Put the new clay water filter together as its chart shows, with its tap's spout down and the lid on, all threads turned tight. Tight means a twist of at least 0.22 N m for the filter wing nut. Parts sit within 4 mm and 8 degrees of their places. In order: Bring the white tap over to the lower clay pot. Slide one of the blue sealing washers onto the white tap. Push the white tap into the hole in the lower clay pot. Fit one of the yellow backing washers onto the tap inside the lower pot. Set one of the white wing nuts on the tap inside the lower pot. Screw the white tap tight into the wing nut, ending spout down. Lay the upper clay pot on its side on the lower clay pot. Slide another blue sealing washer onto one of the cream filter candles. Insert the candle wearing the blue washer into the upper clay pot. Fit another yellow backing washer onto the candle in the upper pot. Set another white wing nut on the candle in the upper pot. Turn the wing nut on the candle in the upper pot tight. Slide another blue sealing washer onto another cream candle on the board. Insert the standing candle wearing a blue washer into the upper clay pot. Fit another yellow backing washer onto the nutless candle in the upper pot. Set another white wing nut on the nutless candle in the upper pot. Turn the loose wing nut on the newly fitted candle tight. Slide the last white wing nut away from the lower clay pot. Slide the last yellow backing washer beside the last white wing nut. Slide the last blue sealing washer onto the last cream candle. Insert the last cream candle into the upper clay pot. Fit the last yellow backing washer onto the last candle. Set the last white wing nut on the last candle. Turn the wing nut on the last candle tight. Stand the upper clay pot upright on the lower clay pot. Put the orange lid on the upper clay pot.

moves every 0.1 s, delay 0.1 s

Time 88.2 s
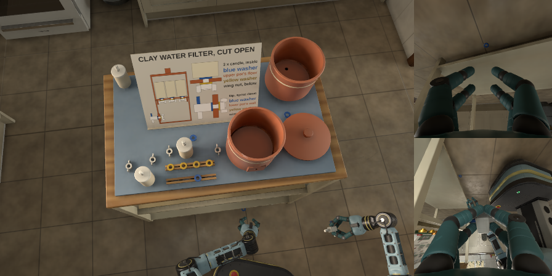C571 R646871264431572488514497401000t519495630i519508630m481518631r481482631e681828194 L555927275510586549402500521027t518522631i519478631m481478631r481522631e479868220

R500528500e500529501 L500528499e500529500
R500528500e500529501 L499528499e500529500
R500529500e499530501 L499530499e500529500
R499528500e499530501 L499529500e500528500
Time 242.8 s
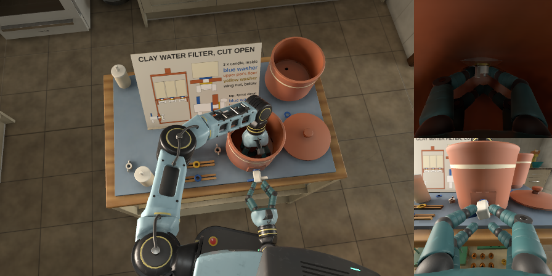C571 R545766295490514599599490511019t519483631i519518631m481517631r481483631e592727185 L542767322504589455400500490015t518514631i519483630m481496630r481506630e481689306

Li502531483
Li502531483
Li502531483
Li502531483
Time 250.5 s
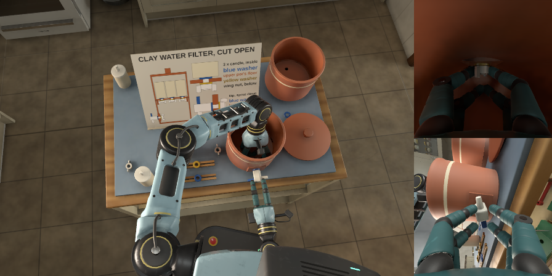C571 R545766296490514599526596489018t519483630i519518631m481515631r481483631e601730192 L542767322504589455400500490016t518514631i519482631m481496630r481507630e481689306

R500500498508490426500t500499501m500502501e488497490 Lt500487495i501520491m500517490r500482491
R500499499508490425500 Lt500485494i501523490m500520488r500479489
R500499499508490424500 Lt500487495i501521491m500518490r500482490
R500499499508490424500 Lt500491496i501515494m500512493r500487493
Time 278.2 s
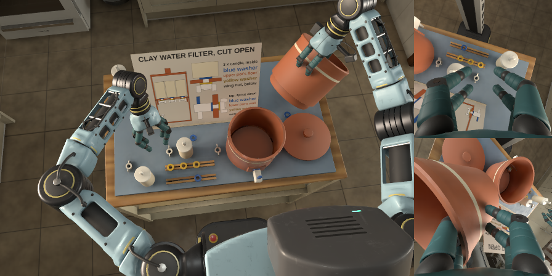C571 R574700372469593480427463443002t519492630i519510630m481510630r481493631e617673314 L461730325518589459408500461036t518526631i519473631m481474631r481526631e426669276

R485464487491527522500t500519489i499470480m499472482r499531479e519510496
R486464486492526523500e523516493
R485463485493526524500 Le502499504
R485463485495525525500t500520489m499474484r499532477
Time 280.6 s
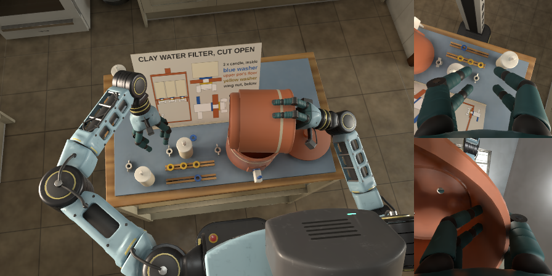C571 R547692333407463503537407494000t519493628i519510630m481509630r481493629e622730261 L461730325518589459408500461036t518526631i519473631m481474631r481526631e426670276

hold
R500497497
R500500498
R500502497
R500503498
R499503498
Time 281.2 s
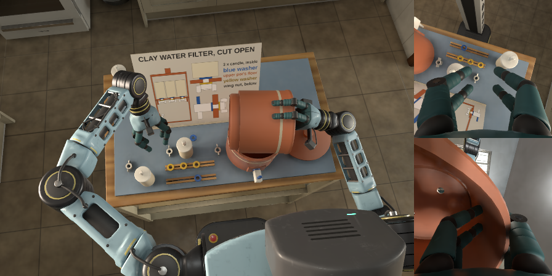C571 R546693333407463503536407494000t519493628i519510630m481509630r481493629e622730260 L461730325518589459408500461036t518526631i519473631m481474631r481526631e426670276

R499504498
R499504498
R500504498
R500504498
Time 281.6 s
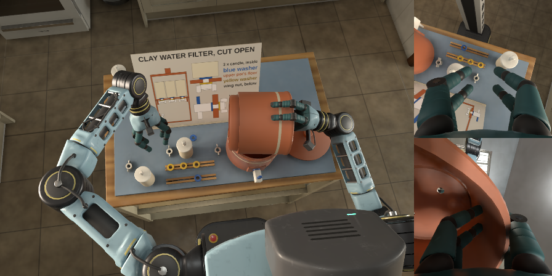C571 R546695333407463503537407494000t519494628i519510630m481509630r481493629e621730260 L461730325518589459408500461036t518526631i519473631m481474631r481526631e426670276

R500505498
R499504498500500502500
hold
Ri500469479m500469479r500528482
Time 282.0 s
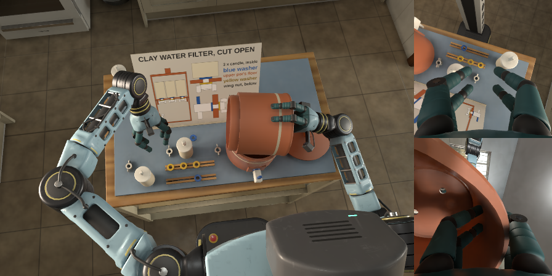C571 R547697333408462503538408494000t519494628i519510630m481510630r481494628e620731259 L461730325518589459408500461036t518526631i519473631m481474631r481526631e426670276

hold
R498500500
hold
R499497499505500500500
hold
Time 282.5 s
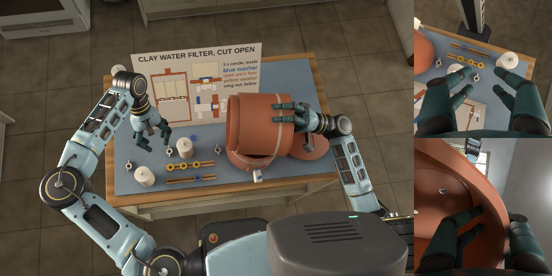C571 R547697333408461503539408494000t519494628i519510630m481510630r481494628e620731259 L461730325518589459408500461036t518526631i519473631m481474631r481526631e426670276

Rt500516492i500468478
hold
hold
hold
R500497498505500500500
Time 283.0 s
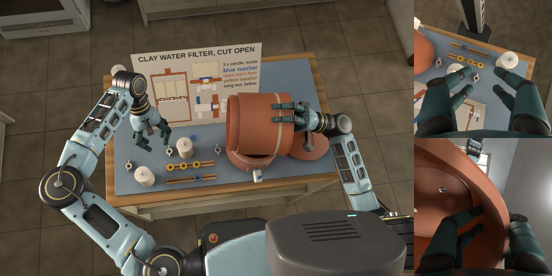C571 R547697333408462501538408491000t519495628i519511631m481510630r481494629e620731260 L461730325518589459408500460036t518526631i519473631m481474631r481526631e426670276

hold
hold
R500497499
R501500499497500501500t500510495i500479488m500481489r500519490 Lt500498500i500502500m500502500r500498500
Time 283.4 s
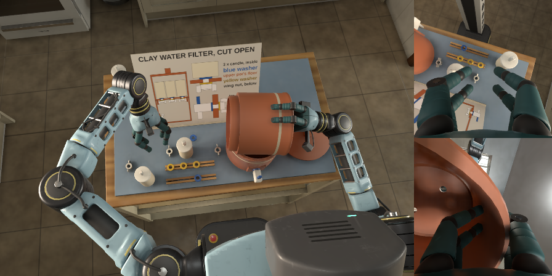C571 R547697333407462500538408488000t519495628i519511631m481509630r481493629e619731260 L461730325518589459408500460036t518526631i519473631m481474631r481526631e426670276

Rt500502500i500496499m500497499r500503499 Lt500494499i500507499m500508499r500493499
Rt500498500i500502500m500502500r500498500 Lt500498500i500501500m500502500r500498500
Rt500497500i500504500m500503500r500496500 Lt500501500i500500501
Rt500492500i500508499m500508499r500491500
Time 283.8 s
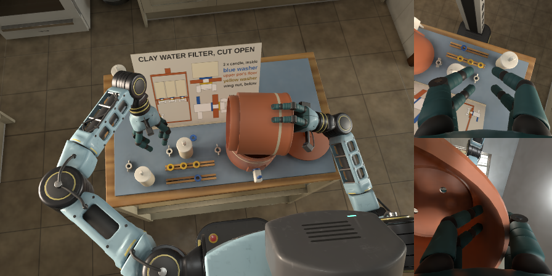C571 R547697333408462501538408490003t519493628i519512631m481511631r481492629e620731260 L461730325518589459408500461029t518522631i519477630m481478631r481522630e426670276

Rt500477502i500520500m500521500r500476501 Lm500498500
Rt500471502i500522500m500523500r500471501
Rt500480501r500480501
Rt500491501m500509500r500491501
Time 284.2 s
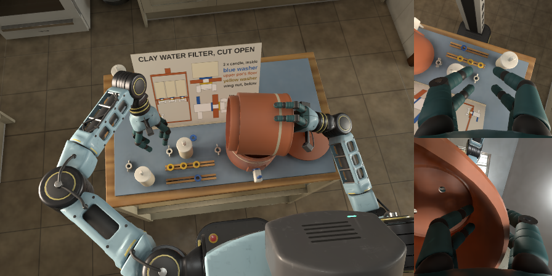C571 R547697333408461501538408490041t519472630i519528631m481528631r481472630e619731260 L461730325518589459408500460033t518524631i519475632m481476631r481523631e426670276

Li500500499
hold
R500499499
hold
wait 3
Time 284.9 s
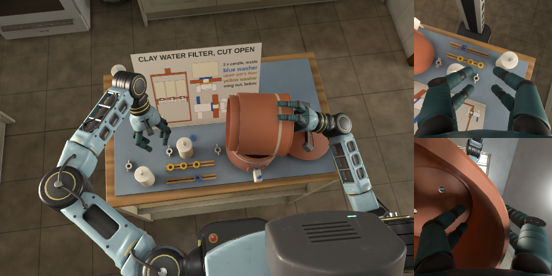C571 R547697333408461501538408490058t519463631i519537631m481537631r481463631e619731260 L461730325518589459408500461033t518524631i519476631m481476631r481523631e426670276

R505502499 L506499495501496503500
R510504500 L514499489502492508500
R520504499 L527499480504483515500
R529502498 L538499471505476521500
R537501498 L546503466508469525500
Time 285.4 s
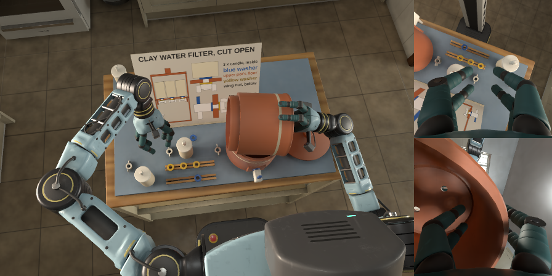C571 R549698333408461501538408490058t519463631i519537631m481537631r481463631e620731259 L464730323514591462412494454033t518524631i519476631m481476631r481523631e425669275

R541501498500500500500 L548509464510465527500
R543502499500501499500 L543523468513462527500
R543504499501503496500e522491493 L535537474515460526500e513506518
R542510501503506489500 L528550479517460524500e517511522
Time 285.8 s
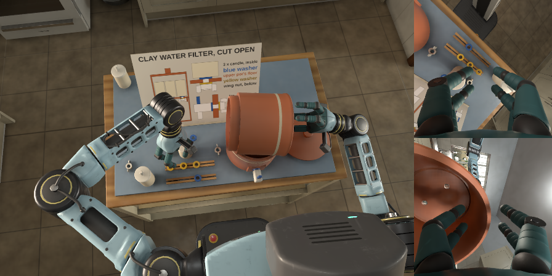C571 R561698332408462501538408490058t519463631i519537631m481537631r481463631e625729257 L478733312498596474438478425033t518524631i519476631m481476631r481523631e425668275

R541518502506510480500 L522557483519460522500
R540525504509514470500 L519559485520462520500
R539531505511517463500 L517556486520466517500
R538534506513517458500 L513544489517473513500
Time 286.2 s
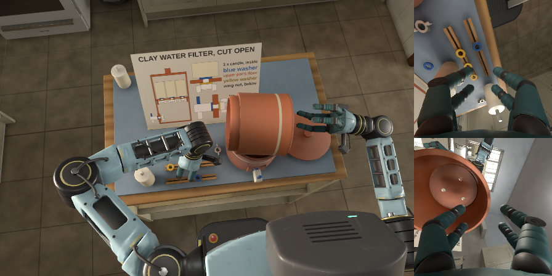C571 R574704334403479509519403483058t519463631i519537631m481537631r481463631e634725253 L486750307480597487482484403033t518524631i519475631m481476631r481524631e431673283

R537536507513516456500e537469481 L509531492513481509500
R537536507513514454500 L505518495508489505500
R536536507512512453500
R534535507510510454500
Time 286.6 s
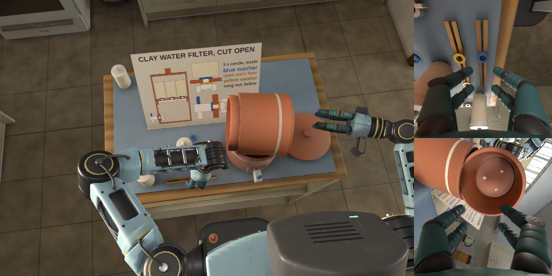C571 R587716336406522527470409471058t519463631i519537631m481537631r481463631e646716246 L489762305469595496509499400033t518524631i519475631m481476631r481524631e438681288

R531532507508507457500 L499500499
R524525505506505465500
R517517504504503475500
R509509501502502485500
